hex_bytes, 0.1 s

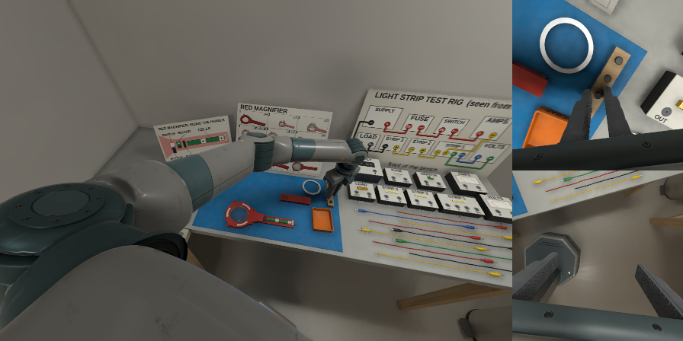R 571 326 19, 0 100 0, 84 0 -55, 128. L 322 725 472, 0 100 0, 89 0 46, 20. Base. Head 33 50. Camera 756, 0 77 64, 100 0 0

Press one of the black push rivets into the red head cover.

8008008008008008000007FC802801800800800F36800800800800800
